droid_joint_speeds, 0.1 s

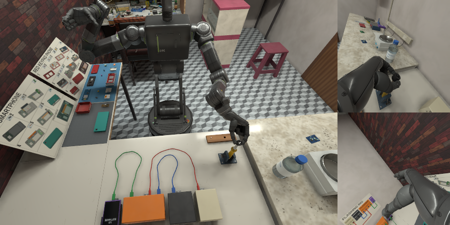R joints 46 71 34 144 56 -101 111, 308 -384 515, 94 32 -13, 34 -90 26, 96, tips 15 -12 123, 21 106 124, 4 106 125, -13 107 122, -28 104 102. L joints 60 17 -33 69 -13 -78 123, 738 287 171, 82 -8 -57, -10 -99 0, 10, tips 17 -29 125, 15 -64 126, 7 -44 65, -10 -43 58, -22 -41 53. Torso joints 307. Base. Camera 1042 -23 798, -61 1 -79, 4 100 -2

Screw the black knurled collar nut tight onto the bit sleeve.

[0.00, 0.00, 0.01, 0.00, 0.00, 0.00, 0.00, 0.00, 0.000, 0.000, 0.000, 0.000, 0.000, 0.000, 0.000, 0.000, 0.000, 0.000, 0.000, 0.000, 0.000, 0.000, 0.000, 0.04, 0.00, 0.02, 0.03, 0.02, -0.05, -0.05, 1.00, 0.000, 0.000, 0.000, 0.000, 0.000, 0.000, 0.000, 0.000, 0.000, 0.000, 0.000, 0.000, 0.000, 0.000, 0.000, 0.000, 0.000, 0.000, 0.00]
